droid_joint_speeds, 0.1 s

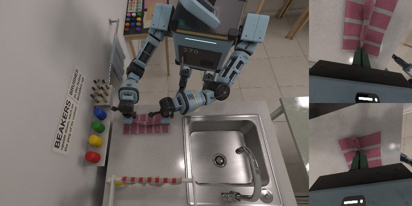R joints 69 22 -32 70 32 -110 89, 596 -301 965, 8 -13 -99, -95 -32 -3, 2. L joints 77 -12 -54 57 46 -98 -17, 528 -94 967, 5 -12 -99, -94 -33 -1, 2. Torso joints 493. Base. Camera 870 84 1975, -39 -24 -89, -34 94 -11

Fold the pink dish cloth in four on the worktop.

[-0.28, 0.14, 0.14, 0.46, 0.00, 0.21, 0.12, 0.97, -0.11, 0.10, -0.20, 0.40, -0.25, 0.04, 0.20, 0.97, 0.000, 0.000, 0.000, 0.00]
